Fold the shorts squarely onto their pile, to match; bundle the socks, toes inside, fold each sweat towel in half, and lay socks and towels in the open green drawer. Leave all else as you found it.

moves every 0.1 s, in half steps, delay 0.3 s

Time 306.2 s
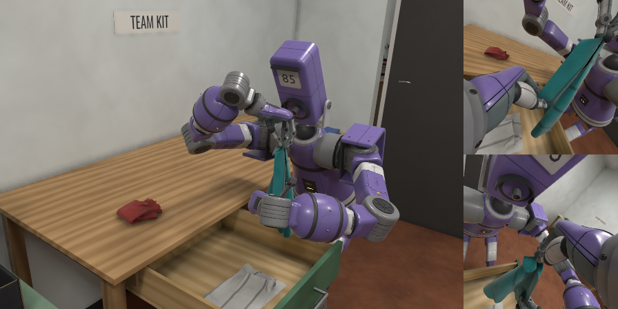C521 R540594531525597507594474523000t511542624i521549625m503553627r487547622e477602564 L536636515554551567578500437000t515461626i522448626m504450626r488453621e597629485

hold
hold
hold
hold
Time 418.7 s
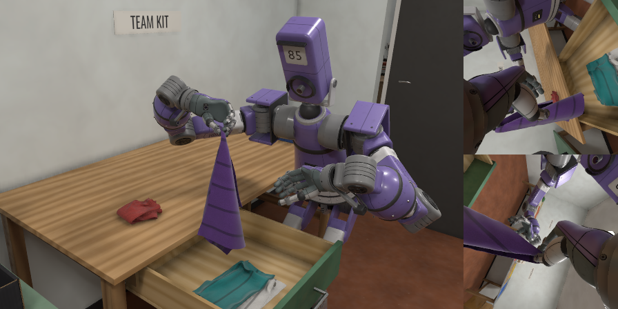C521 R498578502527528408596499528000t517540625i521550625m507545624r488547622e459606595 L537616488416554508490500400037t515479624i521427625m504427625r488427621e625625491

hold
hold
hold
hold
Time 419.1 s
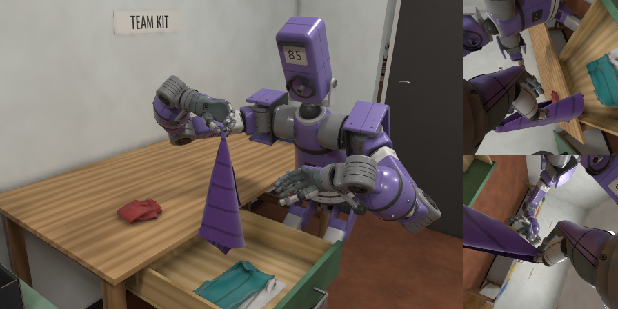C521 R498578502527528408596499528000t517540625i521550625m507545624r488547622e459606595 L537616488416554508490500400037t515479624i521427625m504427625r488427621e625625491

hold
hold
hold
hold
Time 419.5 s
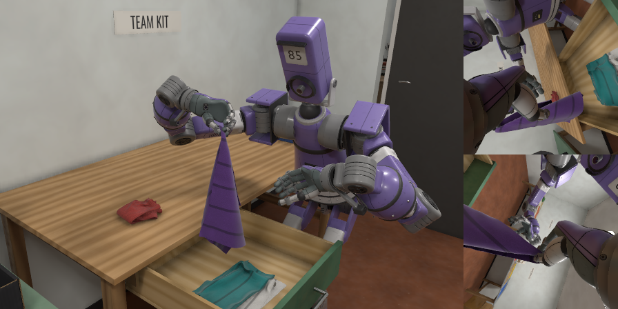C521 R498578502527528408596499528000t517540625i521550625m507545624r488547622e459606595 L537616488416554508490500400037t515479624i521427625m504427625r488427621e625625491

hold
hold
hold
hold
